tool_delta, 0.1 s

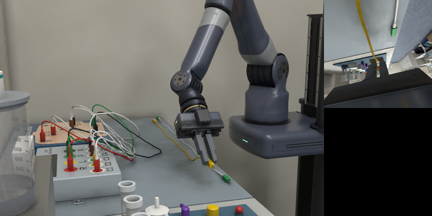R 106 304 898, 19 68 -71, 95 4 30, 11. Base. Camera 1237, 0 20 98, 100 2 0

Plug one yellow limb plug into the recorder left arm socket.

R478473455499518485489 B500500500
